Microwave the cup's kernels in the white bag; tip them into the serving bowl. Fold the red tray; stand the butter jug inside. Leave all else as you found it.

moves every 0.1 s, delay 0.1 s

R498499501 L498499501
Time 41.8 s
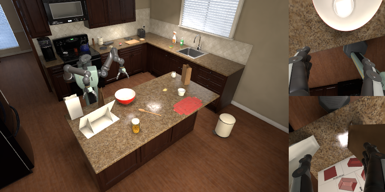C536 R337797647500600500595500532126t500425645i523574647m500574647r477574647e273727692 L424784742500600500406500467126t500576645i523426647m500426647r477426647e392718810

hold
R499496501 L499496501
R499492501e502494500 L499492501e501493498
R498488501e501488498 L498487501e502487499
R498484501e501485498 L498483501e503484499
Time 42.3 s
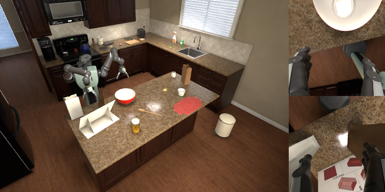C536 R337796648500600500595500532126t500425645i523574647m500574647r477574647e273726693 L424783742500600500405500467126t500576645i523426647m500426647r477426647e391716810

R498481501e502483500 L498481500e502482498
R499477501e503480502 L499477500e499478497
R499473501e504479504 L499473501e497476496
R498474500e504480503 L498474501e498477497
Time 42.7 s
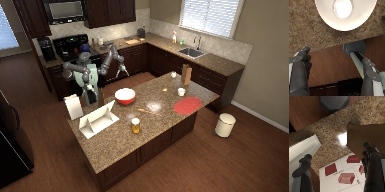C536 R337787648500600500595500532126t500425645i523574647m500574647r477574647e273717693 L424774742500600500405500467126t500576645i523426647m500426647r477426647e391708810

R498478500e503481500 L498478501e501479498
R498479501e502480500 L498478501e501479498
R499480501e502481500 L499479501e502480498
R498480501e502481500 L499479501e502480498
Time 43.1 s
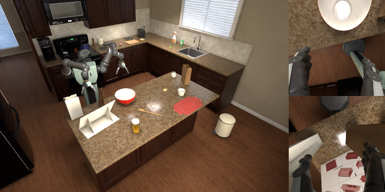C536 R337777647500600500595500532126t500425645i523574647m500574647r477574647e273708694 L424764742500600500405500467126t500576645i523426647m500426647r477426647e390698810

R498479501e502481500 L498478501e501479498
R498479501e502481499 L498479501e501480498
R498479501e502481500 L498479501e501480498
R498479501e502481500 L498479501e501480498
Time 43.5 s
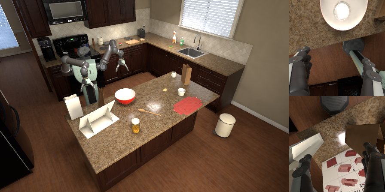C536 R337768647500600500595500532126t500425645i523574647m500574647r477574647e273699693 L424755742500600500405500467126t500576645i523426647m500426647r477426647e390689810

R498480501e502481500 L498480500e502480498
R499479501e502481500 L498479500e501479498
R499479501e502481499 L499479501e501479498
R498479501e502481500 L499478501e501479498
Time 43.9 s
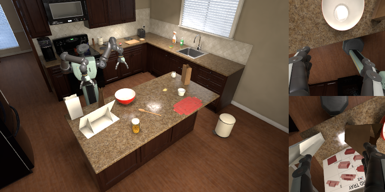C536 R337759647500600500595500532126t500425645i523574647m500574647r477574647e273690694 L424746742500600500405500467126t500576645i523426647m500426647r477426647e390680810

R498478501e502480501 L498477501e501479498
R498477501e502480501 L498477501e501479498
R498480501e502481499 L498480501e502480499
R498480501e502481499 L498479501e502480498
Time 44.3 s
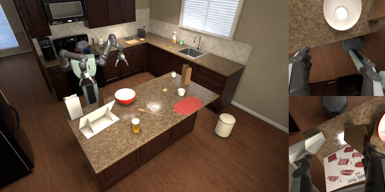C536 R337750647500600500595500532126t500425645i523574647m500574647r477574647e273680694 L424737742500600500405500467126t500576645i523426647m500426647r477426647e390671810

R498479501e502481500 L498478501e501479498
R498479501e502481500 L498479501e501479498
R498479501e502481500 L498479501e501480498
R498479501e503481500 L498478501e501480498
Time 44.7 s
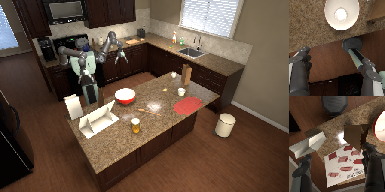C536 R337741647500600500595500532126t500425645i523574647m500574647r477574647e273671693 L424728742500600500405500467126t500576645i523426647m500426647r477426647e390662810

R498478501e503481500 L498478501e501479498
R498479501e502481500 L498479501e502479498
R498482501e501482498 L498482501e503481499
R498485501e500483496 L499485501e505483500
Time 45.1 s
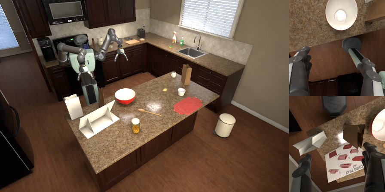C536 R337732647500600500595500532126t500425645i523574647m500574647r477574647e273662693 L424719742500600500405500467126t500576645i523426647m500426647r477426647e391653810

R498490501e500488497 L499489501e504488500
R498494501e501494499 L498493500e502494498
hold
L498498501
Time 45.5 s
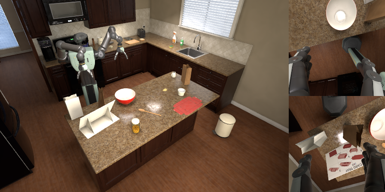C536 R337727647500600500595500532126t500425645i523574647m500574647r477574647e272657692 L424714742500600500406500467126t500576645i523426647m500426647r477426647e392648810

hold
hold
L498499501500478500500
L498499501500455500500e503501498
L499499501500448500500e501500498
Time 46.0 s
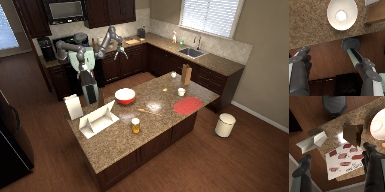C536 R337727647500600500595500532126t500425645i523574647m500574647r477574647e272657692 L424714742500600500411500455126t500576645i523426647m500426647r477426647e392648810

L498499501500447500500e500499498
L498499501500448499500
L498498501500447499500e501500498
L498499501500447500500e499499497
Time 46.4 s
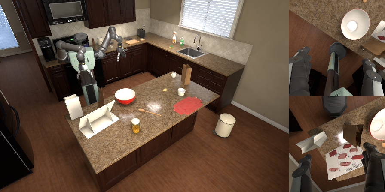C536 R337727647500600500595500532126t500425645i523574647m500574647r477574647e272657692 L424714742500600500470500405126t500576645i523426647m500426647r477426647e393648811

L498499501500447500500e500499497
L498499501500447500500e501499498
L498499501500447500500e501499498
L498499501500447500500e501500498
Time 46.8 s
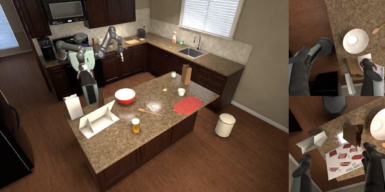C536 R337727647500600500595500532126t500425645i523574647m500574647r477574647e273657692 L424714742500600500548500412126t500576645i523426647m500426647r477426647e392648811

L498499501500447500500e501500498
L498498501500447500500e501500498
L498498501500447500500e501499498
L498499501500448500500e501500498
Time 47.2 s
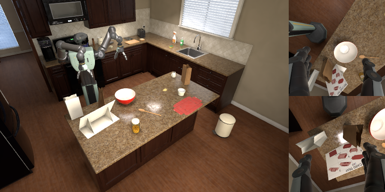C536 R337727647500600500595500532126t500425645i523574647m500574647r477574647e273657692 L424714742500600500596500473126t500576645i523426647m500426647r477426647e392648811

L498499501500451500500e501500498
L498499501500469500500
L498499501500489500500
hold
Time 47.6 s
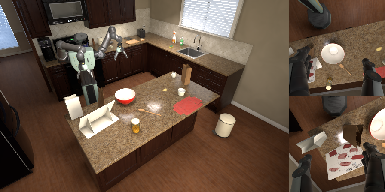C536 R337727647500600500595500532126t500425645i523574647m500574647r477574647e273657692 L424714742500600500593500536126t500576645i523426647m500426647r477426647e392648811

hold
hold
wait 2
R499500501500499499500
R500502502501498499500
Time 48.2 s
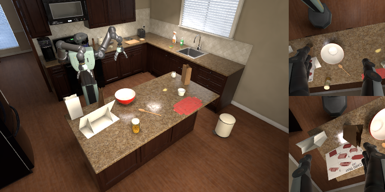C536 R337727647500600500595500532126t500425645i523574647m500574647r477574647e273657692 L424714742500600500592500539126t500576645i523426647m500426647r477426647e393648811

R500505502502497498500
R501507502503496497500
R502509502504494496500
R503510502504493496500
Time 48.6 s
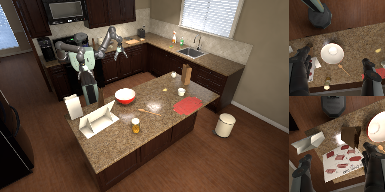C536 R338730648503600504593496537126t500425645i523574647m500574647r477574647e271658690 L424714742500600500592500539126t500576645i523426647m500426647r477426647e393648811

R504512502504492495500
R506513503505491493500e492515481 L499499501
R506513504506490491500e490518478
R507514503506490490500e488519478
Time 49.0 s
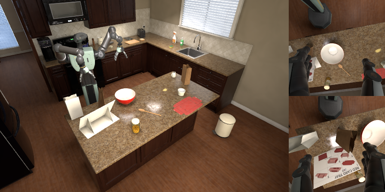C536 R341735649511599512586485548126t500425645i523574647m500574647r477574647e267662684 L424714742500600500592500539126t500576645i523426647m500426647r477426647e393648811

R507514503506489489500e487520478
R508513503506489487500e485522477
R508512502505489486500e483525477
R508510501505490484500e481528477
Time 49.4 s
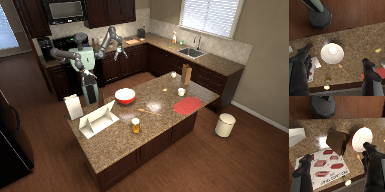C536 R346741650525594523573466559126t500425645i523574647m500574647r477574647e261671674 L424714742500600500592500539126t500576645i523426647m500426647r477426647e393648811

R507509499505491482500e478530478
R506507495503492481500e476533479
R504505492502493480500e474536480
R502503489501494479500e472539482
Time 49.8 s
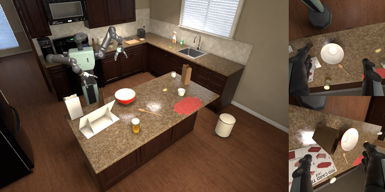C536 R350745648545583533552446566126t500425645i523574647m500574647r477574647e250683665 L424714742500600500592500539126t500576645i523426647m500426647r477426647e393648811

R499502485500496477500e469541485 L498499501
R495500479498499477500e465543488
R490498473497502477500e463542492
R484498469495504478500e462542496
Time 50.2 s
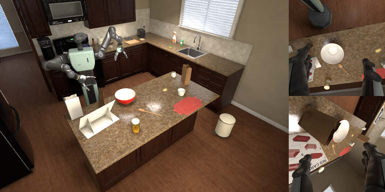C536 R350745640568565534528434569126t500425645i523574647m500574647r477574647e236701658 L424714742500600500592500539126t500576645i523426647m500426647r477426647e393648811

R477498463493507478500e460543502
R470498458491509479500e458541504
R461499454489512482500e457538511
R452500450487515484500e456538515
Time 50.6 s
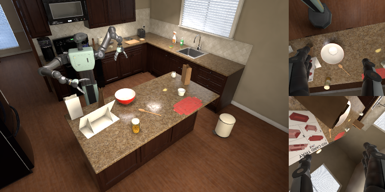C536 R340744622588543518516436575126t500425645i523574647m500574647r477574647e218718659 L424714742500600500592500539126t500576645i523426647m500426647r477426647e393648811

R443500449485517486500e455534519
R435500450483518489500e455528524
R427500453481519493500e456523527
R422501458479519497500e457518531
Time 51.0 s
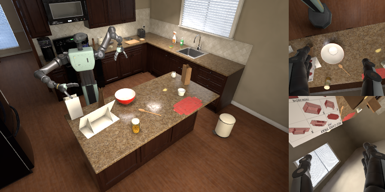C536 R314744599595526486526452584126t500425645i523574647m500574647r477574647e198733668 L424714742500600500592500539126t500576645i523426647m500426647r477426647e393648811

R422501465477518502500e460511532
R426501475475517506500e463507533
R431501484472514511500e466503533
R441501494470511516500e470497531
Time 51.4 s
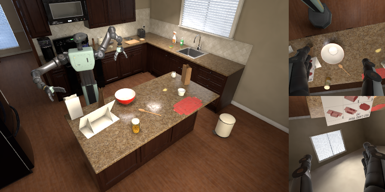C536 R280745585586520453550485585126t500425645i523574647m500574647r477574647e180738683 L424714742500600500592500539126t500576645i523426647m500426647r477426647e393648811

R451500502469508520500e473493530
R462500509469505524500e476489529
R470499513470503527500e480485525
R475497515470502528500e482481524
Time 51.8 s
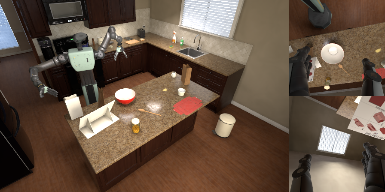C536 R259745586573520435554541573126t500425645i523574647m500574647r477574647e167734697 L424714742500600500592500539126t500576645i523426647m500426647r477426647e393648810

R479494515472501529500e485477521
R482490514474500529500e489475519
R483484511476500528500
R485480507478501527500
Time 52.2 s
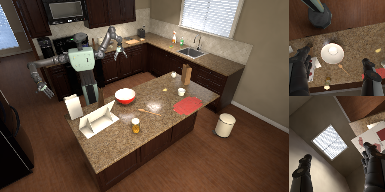C536 R250742591563521425526585546126t500425645i523574647m500574647r477574647e160724707 L424714742500600500592500539126t500576645i523426647m500426647r477426647e393648810

R488475504480501526500e498465508 Le501500499
R492472501482501525500e501460505
R498471499483500525500e506458500
R504470497484500524500e509460497
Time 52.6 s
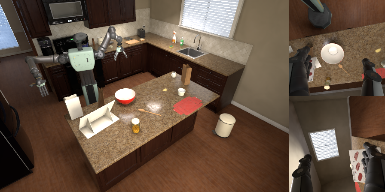C536 R245731592553521418490598518126t500425645i523574647m500574647r477574647e159708710 L424714742500600500592500539126t500576645i523426647m500426647r477426647e393648810

R509473497485499523500e513463493
R514478497486498523500e516464491
R519484496486498523500e520466487
R523490496486498524500e522469484
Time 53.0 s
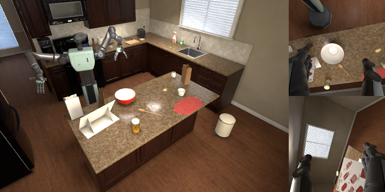C536 R249721589547521414455589497126t500425645i523574647m500574647r477574647e165691708 L424714742500600500592500539126t500576645i523426647m500426647r477426647e393648810

R525495497487497524500e524473483
R527499498488496523500e525476482
R528503499489496522500e526480481
R528505500489496521500e527483481
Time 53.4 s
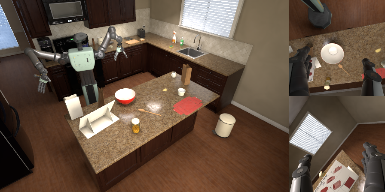C536 R259720587544520412430568481126t500425645i523574647m500574647r477574647e175679701 L424714742500600500592500539126t500576645i523426647m500426647r477426647e393648810

R529508501490496520500e526487481
R529509503491495518500e526490481
R529510504491495517500e525492482
R527511505492495515500e524495483
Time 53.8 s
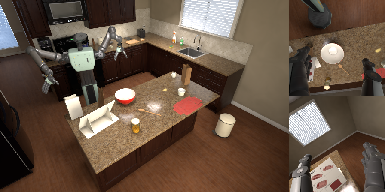C536 R274724587543520412413537466126t500425645i523574647m500574647r477574647e186672692 L424714742500600500592500539126t500576645i523426647m500426647r477426647e393648810

R526512505493495514500e523496484
R524510506494496512500e521498485
R522509506495496510500e519499487
R519509506496496508500e517500489
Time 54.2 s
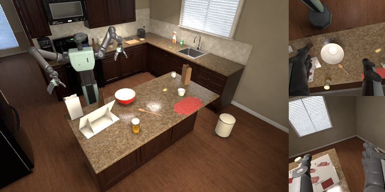C536 R285729589544521413411514458126t500425645i523574647m500574647r477574647e196670685 L424714742500600500592500539126t500576645i523426647m500426647r477426647e393648810

R517508506496497507500e515501490
R513507506497497506500e512501492
R510505505497498504500e510501493
R507503504498499503500e508501495
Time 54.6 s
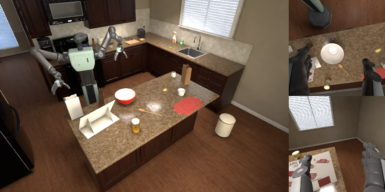C536 R293733590546521414412503453126t500425645i523574647m500574647r477574647e202670681 L424714742500600500592500539126t500576645i523426647m500426647r477426647e393648810

R505502503499499502500
hold
hold
hold
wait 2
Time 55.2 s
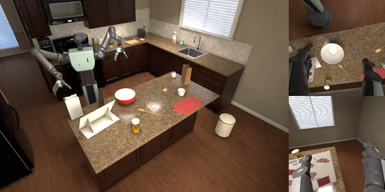C536 R295734591547521414412500452126t500425645i523574647m500574647r477574647e204670680 L424714742500600500592500539126t500576645i523426647m500426647r477426647e393648810

R498499502
hold
R498499502
hold
hold
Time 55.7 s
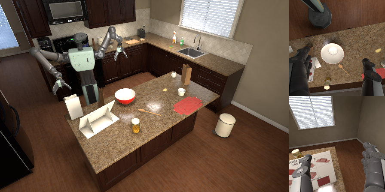C536 R294734591547521414412500452126t500425645i523574647m500574647r477574647e204670680 L424714742500600500592500539126t500576645i523426647m500426647r477426647e393648810

hold
L500500501500501499500
L501501499500503499500
L504502495500508498500
L507504490500513496500
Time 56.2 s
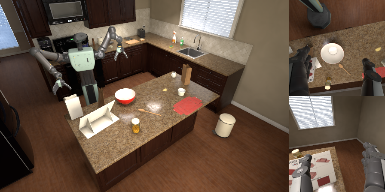C536 R294734591547521414412500452126t500425645i523574647m500574647r477574647e204670680 L424715742501600500593499537126t500576645i523426647m500426647r477426647e393648810

L510506486500517494500
R499499501 L512507481500522492500
L513509476500527491500
L514510471500531490500
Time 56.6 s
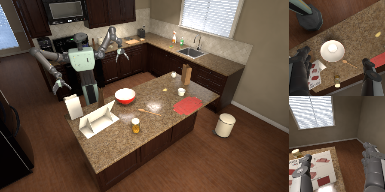C536 R294734591547521414412500452126t500425645i523574647m500574647r477574647e204670680 L430718733511599499599489507126t500576645i523426647m500426647r477426647e394648806

L514512465500535489500
L513513459500538487500
L511514453500541486500
L508514448499543485500
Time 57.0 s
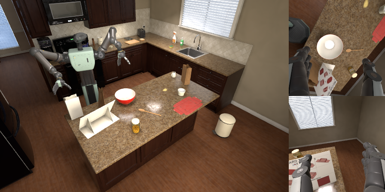C536 R294734591547521414412500452126t500425645i523574647m500574647r477574647e204670681 L437724716525596490585473454126t500576645i523426647m500426647r477426647e397647798

L503515444499544484500
L498515441498545483500
L492515438497545482500e515508475
L486514437496544481500e515510474
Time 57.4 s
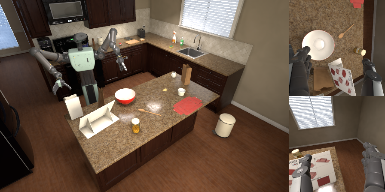C536 R294734591547521414412500452126t500425645i523574647m500574647r477574647e204670681 L438730690534589469530459414126t500576645i523426647m500426647r477426647e401648787

L481513439495543480500e514510474
L477511441493541479500e513511475
L472508443491538478500e513513475
L469506448490535478500e513515476
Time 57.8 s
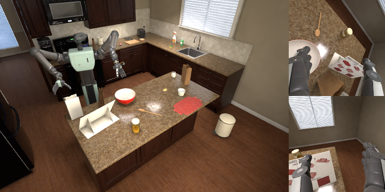C536 R294734591547521414412500452126t500425645i523574647m500574647r477574647e203670681 L429736662531576443461455420126t500576645i523426647m500426647r477426647e407652776

L468504454489531478500e513515477
L469501460488527479500e512516478
L470499465488523480500e511516479
L472497471488519481500e510517480
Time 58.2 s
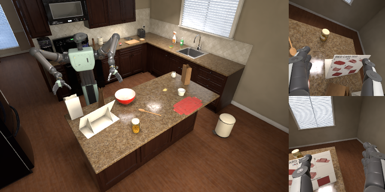C536 R294734591547521414412500452126t500425645i523574647m500574647r477574647e203670681 L415738642521557420418466454126t500576645i523426647m500426647r477426647e411658766

L475496476488515482500e510517482
L478495481488512484500e509516483
L482495486489509486500e508515485
L486495490491506487500e507514487
